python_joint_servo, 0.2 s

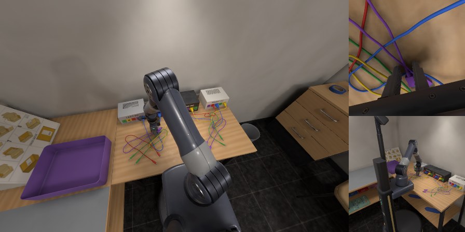R joints -24 58 85 5 44 111, 461 190 15, -14 0 -99, 99 -1 -14, 24. Torso joints 552. Base. Head -12 53. Camera 14 139 770, 59 -12 -80, -20 -98 0
arm.servo_j([-0.412, 1.015, 1.487, 0.083, 0.765, 1.933])
arm.gripper.move(0.024)
torso.move(0.552)
base.move(0.000, 0.000, 0.000)
head.move(-0.203, 0.919)

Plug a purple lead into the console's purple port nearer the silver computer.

arm.servo_j([-0.402, 1.012, 1.495, 0.080, 0.762, 1.925])
